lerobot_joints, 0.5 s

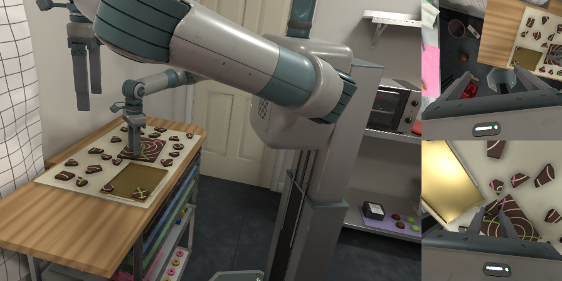R joints 54 57 -70 111 69 -87 24, 524 -342 56, 0 0 -100, 46 -89 0, 41. L joints 109 28 -88 97 108 -98 71, 586 104 413, 0 0 -100, 0 -100 0, 128. Torso joints 802. Base. Camera 421 842 634, -17 -90 -40, -99 14 10
{"right_j1.pos": 54.4, "right_j2.pos": 57.3, "right_j3.pos": -69.8, "right_j4.pos": 111.4, "right_j5.pos": 68.7, "right_j6.pos": -87.1, "right_j7.pos": 23.7, "right_grip.pos": 32, "left_j1.pos": 108.9, "left_j2.pos": 27.6, "left_j3.pos": -88.3, "left_j4.pos": 97.1, "left_j5.pos": 108.0, "left_j6.pos": -98.1, "left_j7.pos": 71.1, "left_grip.pos": 100, "t1.pos": 801.8, "forward.pos": 0.0, "left.pos": 0.0, "turn_left.pos": 0.0}

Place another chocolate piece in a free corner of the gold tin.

{"right_j1.pos": 55.8, "right_j2.pos": 51.9, "right_j3.pos": -72.7, "right_j4.pos": 114.0, "right_j5.pos": 66.9, "right_j6.pos": -88.6, "right_j7.pos": 9.4, "right_grip.pos": 29, "left_j1.pos": 108.9, "left_j2.pos": 27.6, "left_j3.pos": -88.3, "left_j4.pos": 97.2, "left_j5.pos": 108.0, "left_j6.pos": -98.1, "left_j7.pos": 71.2, "left_grip.pos": 100, "t1.pos": 801.9, "forward.pos": 0.0, "left.pos": 0.0, "turn_left.pos": 0.0}
